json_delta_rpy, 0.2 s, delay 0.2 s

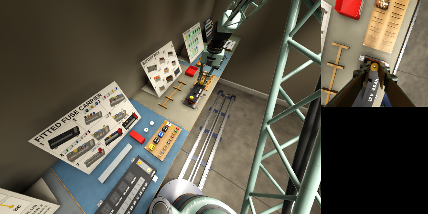R 772 359 963, 0 0 -100, 17 -99 0, 24. Base. Camera 41 252 1513, 50 34 -80, 57 -82 0

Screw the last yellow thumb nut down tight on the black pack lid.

{"arm": {"rotation": {"roll": -0.2, "pitch": 0.3, "yaw": -17.7}, "grip": 0.08}}
